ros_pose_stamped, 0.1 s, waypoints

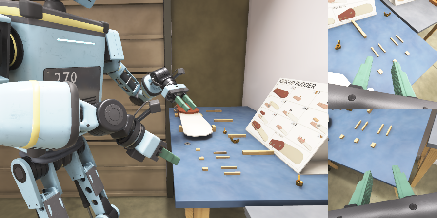R 476 -106 105, 46 62 -64, 80 -60 1, 37. L 451 215 168, 75 -35 -57, -42 -91 0, 35. Base. Camera 641 -567 348, -35 91 -23, 93 36 -2
right_pose: {position: {x: 0.4756, y: -0.1058, z: 0.1049}, orientation: {x: -0.807, y: -0.408, z: -0.383, w: 0.189}}
right_gripper: {position: 0.0365}
left_pose: {position: {x: 0.4510, y: 0.2154, z: 0.1681}, orientation: {x: 0.865, y: -0.193, z: 0.453, w: 0.099}}
left_gripper: {position: 0.0348}
base: {forward: 0.0000, left: 0.0000, turn_left: 0.000}

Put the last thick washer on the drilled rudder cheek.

left_pose: {position: {x: 0.4517, y: 0.2156, z: 0.1671}, orientation: {x: 0.865, y: -0.193, z: 0.453, w: 0.099}}
base: {forward: -0.0092, left: 0.0398, turn_left: 0.101}
